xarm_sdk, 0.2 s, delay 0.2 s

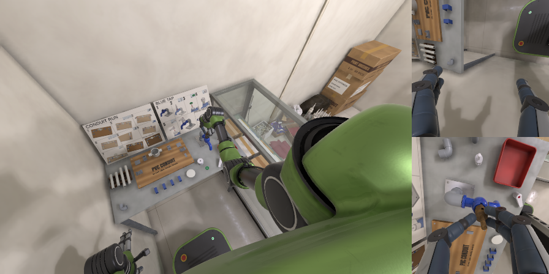R 649 -348 165, -5 -2 -100, -95 -30 6, 13, tips 0 -15 144, 12 15 146, -12 15 146. L 243 220 194, 43 0 -90, -90 0 -43, 126, tips 0 75 145, 12 -74 147, -12 -74 147. Camera 98 -37 983, 52 -29 -80, -48 -88 0
right.set_servo_cartesian([649.2, -348.0, 164.9, 176.7, 0.0, -72.8])
right.set_gripper_position(91)
right.move_thumb(0.0, -15.4, 144.3)
right.move_index(11.5, 15.4, 146.2)
right.move_middle(-11.5, 14.9, 146.0)
left.set_servo_cartesian([243.1, 220.2, 193.9, -154.4, 0.2, -90.0])
left.set_gripper_position(850)
left.move_thumb(0.0, 75.2, 145.4)
left.move_index(11.5, -74.1, 146.5)
left.move_middle(-11.5, -74.1, 146.5)

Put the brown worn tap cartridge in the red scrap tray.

right.set_servo_cartesian([648.9, -347.6, 189.4, 176.6, 0.0, -72.8])
right.set_gripper_position(1)
right.move_thumb(0.0, -5.7, 140.7)
right.move_index(11.5, 6.6, 143.1)
right.move_middle(-11.5, 7.2, 143.4)
left.set_servo_cartesian([242.9, 220.5, 193.8, -154.3, 0.2, -90.0])
